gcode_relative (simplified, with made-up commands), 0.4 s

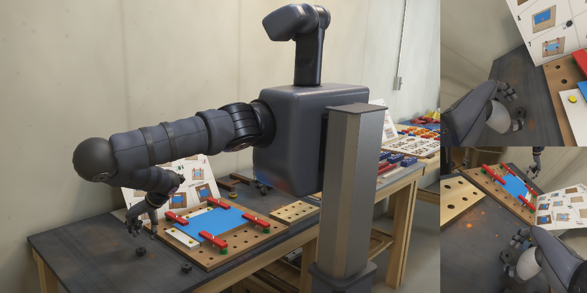R 505 -272 28, 0 0 -100, -9 100 0, 42, tips 15 18 124, 24 76 125, 7 76 125, -10 41 66, -21 40 59. L 363 356 51, 0 0 -100, -86 -51 0, 43, tips 15 -18 124, 24 -76 125, 6 -76 125, -10 -40 66, -21 -39 60. Base. Camera -647 763 628, 79 -55 -26, -57 -82 0

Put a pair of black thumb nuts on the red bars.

T1 G91 G1 X0.0 Y0.0 Z0.0 A0.0 B0.0 C0.0 S42.6
T2 G91 G1 X-3.4 Y11.7 Z-20.4 A-0.2 B0.0 C7.8 S43.0
